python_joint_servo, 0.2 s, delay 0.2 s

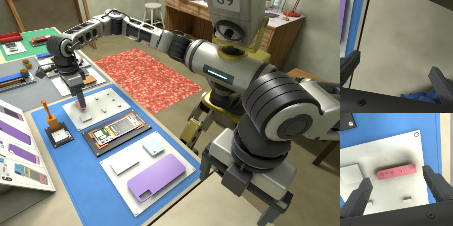R joints 122 66 -120 93 -77 89 30, 444 -390 39, 0 0 -100, -12 -99 0, 81. L joints 133 44 -114 88 -60 99 -141, 450 250 177, 0 0 -100, 0 100 0, 110. Torso joints 232. Base. Camera 661 275 523, -56 -49 -66, -68 73 4
right.servo_j([2.131, 1.147, -2.092, 1.615, -1.350, 1.562, 0.530])
right.gripper.move(0.081)
left.servo_j([2.327, 0.770, -1.995, 1.531, -1.055, 1.727, -2.453])
left.gripper.move(0.110)
torso.move(0.232)
base.move(0.000, 0.000, 0.000)

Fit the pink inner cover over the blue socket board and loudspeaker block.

right.servo_j([2.098, 1.154, -2.099, 1.627, -1.367, 1.524, 0.535])
